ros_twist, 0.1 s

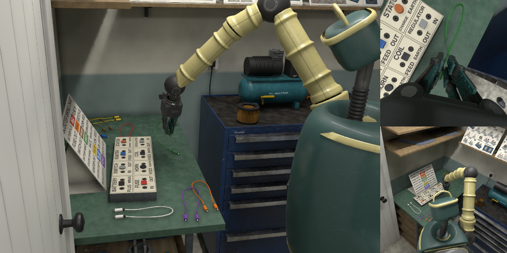R 791 -256 146, 25 -23 -94, -67 -74 1, 11. Base. Camera 31 1132 813, 39 -84 -38, -90 -44 4

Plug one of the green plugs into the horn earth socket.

twist: {linear: {x: 0.054, y: 0.226, z: 0.005}, angular: {x: -0.41, y: -0.39, z: -0.03}}
gripper: {position: 0.007}
cmd_vel: {linear: {x: 0.000, y: 0.000}, angular: {z: 0.00}}
